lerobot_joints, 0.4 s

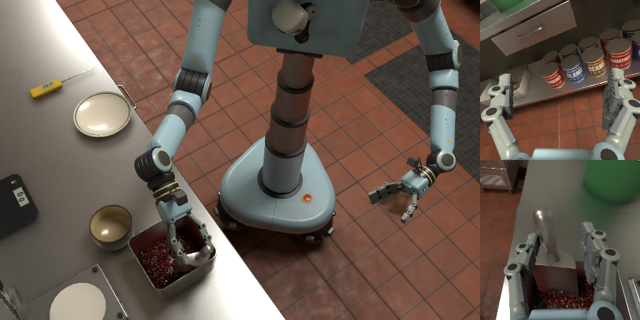R joints 40 5 70 48 -62 125, 728 -151 1075, 68 59 -45, 70 -71 13, 52. L joints -17 33 82 -47 45 -139, 410 319 863, 74 -64 -19, -65 -63 -42, 104. Torso joints 543. Camera 1154 15 2168, -54 -9 -84, -19 98 1
{"right_j1.pos": 40.1, "right_j2.pos": 5.3, "right_j3.pos": 69.6, "right_j4.pos": 48.0, "right_j5.pos": -61.6, "right_j6.pos": 124.8, "right_grip.pos": 50, "left_j1.pos": -17.1, "left_j2.pos": 32.7, "left_j3.pos": 82.1, "left_j4.pos": -46.9, "left_j5.pos": 45.1, "left_j6.pos": -139.0, "left_grip.pos": 100, "t1.pos": 542.5}

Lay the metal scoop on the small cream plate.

{"right_j1.pos": 41.5, "right_j2.pos": 4.5, "right_j3.pos": 68.0, "right_j4.pos": 45.7, "right_j5.pos": -62.5, "right_j6.pos": 125.4, "right_grip.pos": 50, "left_j1.pos": -17.1, "left_j2.pos": 32.7, "left_j3.pos": 82.0, "left_j4.pos": -46.9, "left_j5.pos": 45.2, "left_j6.pos": -139.0, "left_grip.pos": 100, "t1.pos": 542.5}
